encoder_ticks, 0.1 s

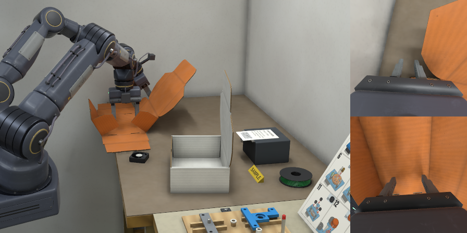R joints -34 66 10 61 -26 69 -20, 500 141 881, 0 -1 -100, 95 -31 0, 70. L joints 14 46 6 68 -31 33 -11, 698 329 899, 52 1 -86, -22 -96 -15, 30. Torso joints 477. Base. Camera -162 -1395 1459, 47 82 -32, 87 -49 0
1663,2798,2158,2738,1748,2838,1818,70,2203,2577,2118,2827,1701,2425,1926,30,477,0,0,2048

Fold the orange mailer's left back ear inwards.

1670,2817,2154,2751,1743,2802,1820,70,2195,2571,2109,2844,1697,2411,1940,30,477,0,0,2048
